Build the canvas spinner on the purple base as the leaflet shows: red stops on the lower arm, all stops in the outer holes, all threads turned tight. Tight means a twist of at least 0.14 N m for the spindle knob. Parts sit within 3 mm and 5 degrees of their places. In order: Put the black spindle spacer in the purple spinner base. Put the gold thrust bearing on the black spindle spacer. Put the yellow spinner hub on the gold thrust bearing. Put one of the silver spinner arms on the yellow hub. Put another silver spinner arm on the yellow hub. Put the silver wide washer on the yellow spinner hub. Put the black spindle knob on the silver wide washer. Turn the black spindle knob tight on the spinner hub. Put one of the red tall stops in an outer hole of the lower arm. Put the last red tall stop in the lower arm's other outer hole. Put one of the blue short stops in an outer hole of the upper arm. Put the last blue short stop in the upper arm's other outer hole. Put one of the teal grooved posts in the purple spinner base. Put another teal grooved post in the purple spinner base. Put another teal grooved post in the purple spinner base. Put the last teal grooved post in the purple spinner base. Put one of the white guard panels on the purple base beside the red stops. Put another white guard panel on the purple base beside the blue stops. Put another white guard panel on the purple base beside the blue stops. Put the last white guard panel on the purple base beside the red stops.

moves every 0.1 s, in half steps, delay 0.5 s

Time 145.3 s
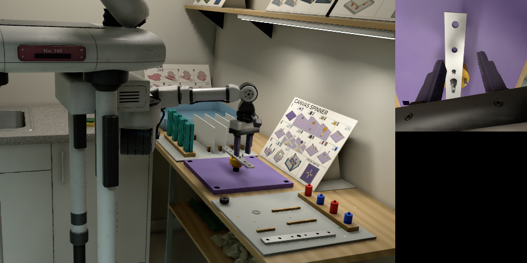C515 R551629658500600500423500436045e462581653

R526508396498468499500
R526506396498470499500
R526506396498470499500
R526506396500468500500
R526506396499468502500
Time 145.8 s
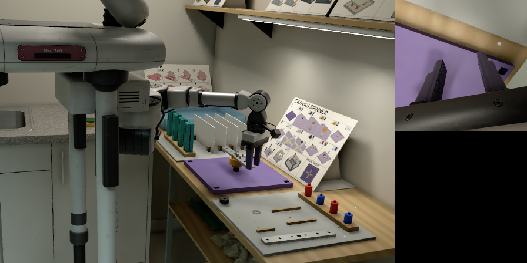C515 R558631633500600500443500418045e471580653

R526506396498468499500
R527506397498468499500
R526506399500468500500
R525506398500468500500
R526506396500470500500e583500451
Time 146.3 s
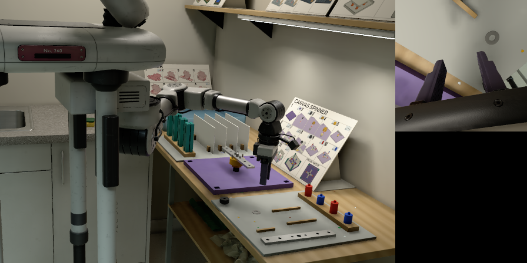C515 R566633602500600501472500404045e488577650

R526506396498470499500
R526510399498468499500
R523524410500466500500
R519540426500468500500
R510546455499476497500
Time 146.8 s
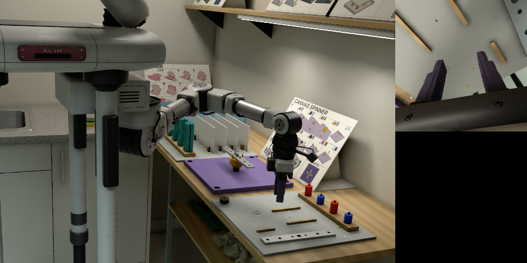C515 R573634574499600500501500400045e509574640

R504544484498486499500
R499526497
R500508500
R500500500501500498500
hold
